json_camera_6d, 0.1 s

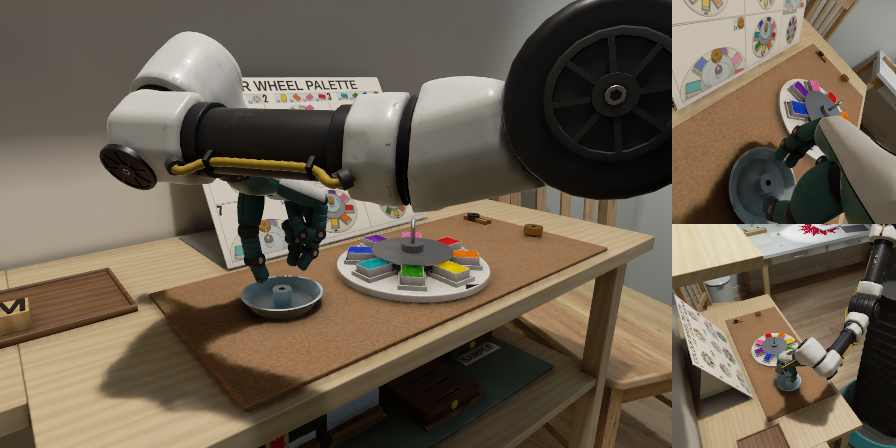R -64 45 538, 0 96 29, 66 -22 72, 40, tips 15 20 124, 24 74 126, 6 75 125, -10 40 66, -22 39 60. Base. Camera 256, -1 -96 -29
{"arm": {"position": [-0.064, 0.045, 0.538], "rotation": [-0.750, -0.188, 0.634, 0.662, -0.220, 0.717], "gripper": 0.040, "thumb": [0.015, 0.020, 0.124], "index": [0.024, 0.074, 0.126], "middle": [0.006, 0.075, 0.125], "ring": [-0.010, 0.040, 0.066], "little": [-0.022, 0.039, 0.060]}, "base": [0.000, 0.000, 0.000]}

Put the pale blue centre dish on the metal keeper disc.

{"arm": {"position": [-0.064, 0.054, 0.541], "rotation": [-0.750, -0.187, 0.634, 0.661, -0.220, 0.717], "gripper": 0.036, "thumb": [0.015, 0.023, 0.124], "index": [0.024, 0.072, 0.126], "middle": [0.006, 0.073, 0.125], "ring": [-0.010, 0.041, 0.066], "little": [-0.021, 0.039, 0.059]}, "base": [0.000, 0.000, 0.000]}
